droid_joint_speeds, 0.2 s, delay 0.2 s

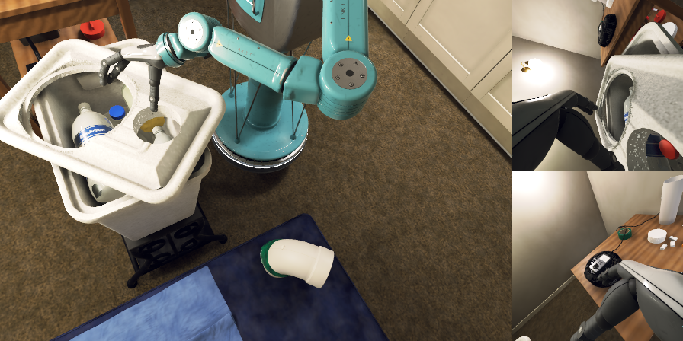R joints -18 65 53 123 77 -71 96, 455 -436 674, 53 67 -52, 56 -74 -38, 96, tips 15 -12 123, 21 106 124, 4 106 125. L joints 71 64 -74 124 34 -47 11, 537 223 532, 52 20 -83, -56 82 -15, 96, tips 15 12 123, 21 -106 124, 4 -106 125. Torso joints 267. Camera 583 757 1135, -30 -36 -88, -87 47 10

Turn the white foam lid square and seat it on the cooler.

[0.00, 0.00, 0.00, 0.00, 0.00, 0.00, 0.00, 0.00, 0.000, 0.000, 0.000, 0.000, 0.000, 0.000, 0.000, 0.000, 0.000, 0.00, 0.01, 0.00, -0.01, 0.03, 0.01, -0.01, 0.00, 0.000, 0.000, 0.000, 0.000, 0.000, 0.000, 0.000, 0.000, 0.000, 0.000]
